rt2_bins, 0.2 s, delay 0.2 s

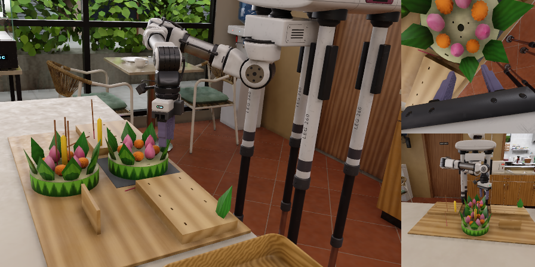R 624 98 115, -1 3 -100, -72 -70 -1, 55. Base. Camera 1108 1036 517, -50 -79 -34, -85 52 6

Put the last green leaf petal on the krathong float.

0 127 169 135 127 129 152 121 128 128 128
